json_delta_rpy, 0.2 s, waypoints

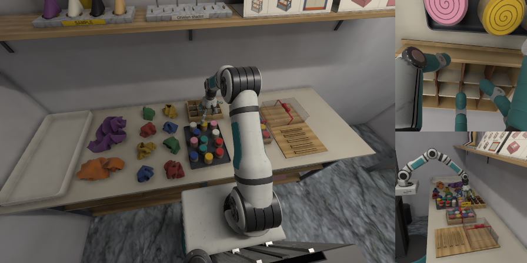R 723 -14 104, 16 -1 -99, 74 66 12, 58, tips 0 -37 147, 112 -36 129, 22 30 147, -22 30 146, -113 -37 129. Base. Camera 16 175 854, 58 -9 -81, -16 -99 0

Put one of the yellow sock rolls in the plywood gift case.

{"arm": {"position": {"x": -18.4, "y": 9.6, "z": 1.0}, "rotation": {"roll": 1.9, "pitch": -0.6, "yaw": -9.0}, "thumb": {"thumb_x": 0.0, "thumb_y": -0.3, "thumb_z": 0.0}, "index": {"index_x": 0.3, "index_y": 0.0, "index_z": -0.3}, "middle": {"middle_x": 0.2, "middle_y": 0.0, "middle_z": -0.1}, "ring": {"ring_x": -0.2, "ring_y": -0.5, "ring_z": 0.0}, "little": {"little_x": 0.2, "little_y": 0.4, "little_z": 0.6}}, "base": {"forward": -0.1, "left": -0.1, "turn_left": 0.0}}
